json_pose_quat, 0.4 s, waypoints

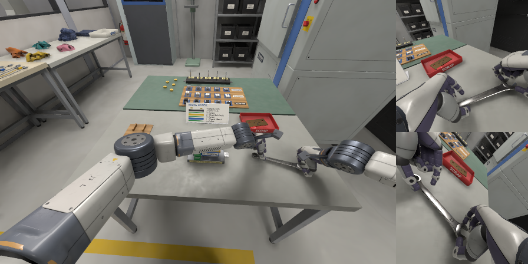R 459 -442 17, -3 -8 -100, 99 -17 -2, 20, tips 17 22 107, 17 71 108, 6 44 68, -10 41 61, -22 40 55. L 521 -304 32, -21 -45 -87, -91 42 0, 17, tips 15 -24 125, 15 -69 126, 6 -44 74, -10 -40 66, -22 -39 59. Base. Head -2 43. Camera 133 -4 533, 73 -3 -68, -4 -100 0
{"right": {"position": [0.459, -0.442, 0.017], "rotation": [0.019, 0.763, 0.645, -0.037], "gripper": 0.020, "thumb": [0.017, 0.022, 0.107], "index": [0.017, 0.071, 0.108], "middle": [0.006, 0.044, 0.068], "ring": [-0.010, 0.041, 0.061], "little": [-0.022, 0.040, 0.055]}, "left": {"position": [0.521, -0.304, 0.032], "rotation": [0.217, 0.522, -0.813, 0.140], "gripper": 0.017, "thumb": [0.015, -0.024, 0.125], "index": [0.015, -0.069, 0.126], "middle": [0.006, -0.044, 0.074], "ring": [-0.010, -0.040, 0.066], "little": [-0.022, -0.039, 0.059]}, "base": [0.000, 0.000, 0.000], "head": [-0.043, 0.749]}

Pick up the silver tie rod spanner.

{"right": {"position": [0.461, -0.437, 0.050], "rotation": [0.055, 0.758, 0.640, -0.113], "gripper": 0.006, "thumb": [0.018, 0.037, 0.102], "index": [0.020, 0.056, 0.102], "middle": [0.006, 0.044, 0.067], "ring": [-0.010, 0.042, 0.059], "little": [-0.022, 0.041, 0.054]}, "left": {"position": [0.521, -0.304, 0.021], "rotation": [0.216, 0.525, -0.811, 0.141], "index": [0.015, -0.070, 0.126], "ring": [-0.010, -0.041, 0.065], "little": [-0.021, -0.040, 0.060]}, "base": [0.000, 0.001, 0.000]}
